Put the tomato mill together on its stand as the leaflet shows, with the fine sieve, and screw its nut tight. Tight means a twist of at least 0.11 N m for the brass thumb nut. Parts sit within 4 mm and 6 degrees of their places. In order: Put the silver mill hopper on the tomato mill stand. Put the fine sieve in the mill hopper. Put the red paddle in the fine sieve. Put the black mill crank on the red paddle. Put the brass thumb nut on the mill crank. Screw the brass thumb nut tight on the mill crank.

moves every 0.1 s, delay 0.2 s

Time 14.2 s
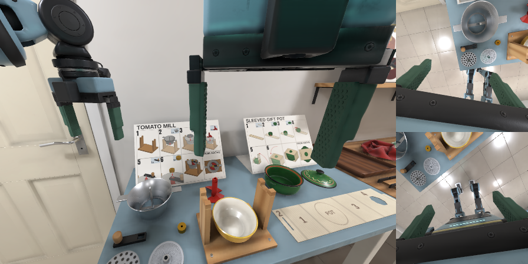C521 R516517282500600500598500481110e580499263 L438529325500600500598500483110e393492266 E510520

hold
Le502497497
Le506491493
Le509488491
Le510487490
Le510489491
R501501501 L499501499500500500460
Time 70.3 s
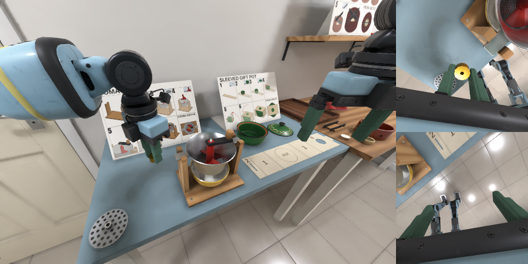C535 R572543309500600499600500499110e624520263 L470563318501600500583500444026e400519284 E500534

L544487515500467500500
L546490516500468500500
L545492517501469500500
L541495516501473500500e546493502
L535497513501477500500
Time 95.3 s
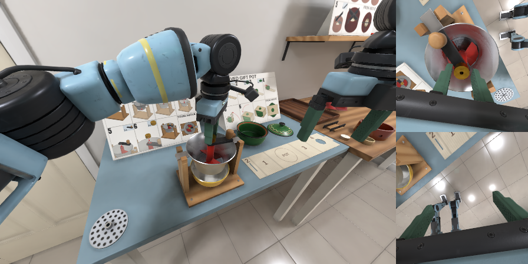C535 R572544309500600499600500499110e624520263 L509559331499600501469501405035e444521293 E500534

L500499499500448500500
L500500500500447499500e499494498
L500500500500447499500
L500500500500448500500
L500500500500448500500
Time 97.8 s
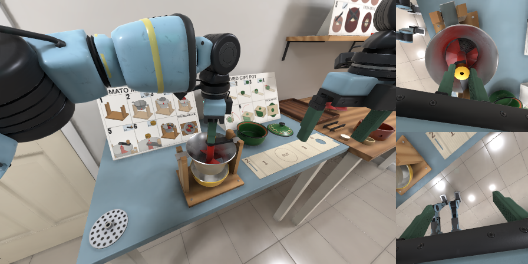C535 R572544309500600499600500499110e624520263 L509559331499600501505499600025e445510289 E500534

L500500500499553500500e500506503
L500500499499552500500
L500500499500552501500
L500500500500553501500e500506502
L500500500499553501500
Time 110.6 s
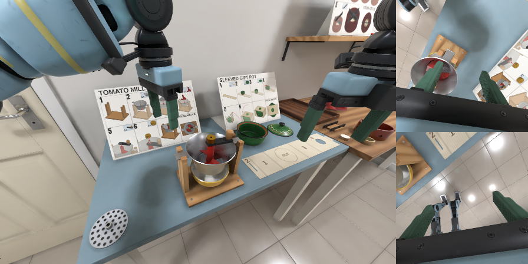C535 R572544309500600499600500499110e624520263 L477541326499600501433499574069e416513288 E500534

hold
hold
hold
hold
hold
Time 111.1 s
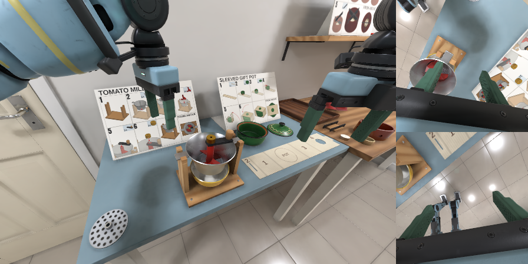C535 R572544309500600499600500499110e624520263 L476541326499600501433499574069e415513288 E500534

hold
hold
hold
hold
hold
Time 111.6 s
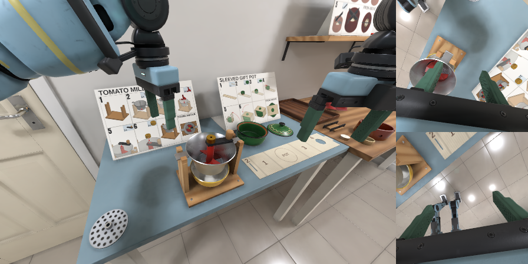C535 R572544309500600499600500499110e624520263 L476541326499600501433499574069e415513288 E500534

done
